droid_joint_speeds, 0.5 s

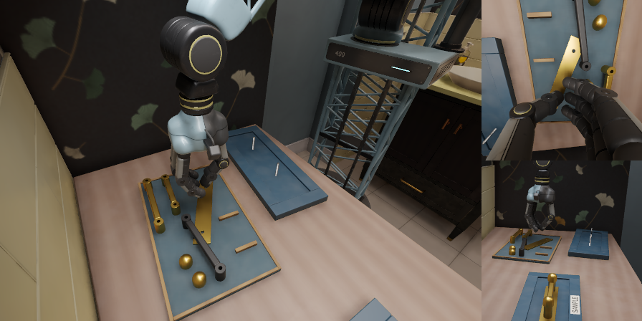R joints -7 53 -10 84 12 44 14, 832 11 87, 0 0 -100, 93 -37 0, 0, tips 0 -8 176, 30 10 178, 0 15 178, -30 11 178. Torso joints 600. Base. Camera 1058 355 461, -56 -55 -61, -73 68 5

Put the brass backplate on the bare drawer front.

[-0.16, 0.06, -0.25, -0.02, 0.27, 0.06, 0.09, 1.00, 0.000, 0.008, -0.004, 0.000, -0.006, -0.002, 0.000, -0.009, -0.001, 0.000, -0.009, -0.002, -0.001, 0.000, 0.000, 0.000]
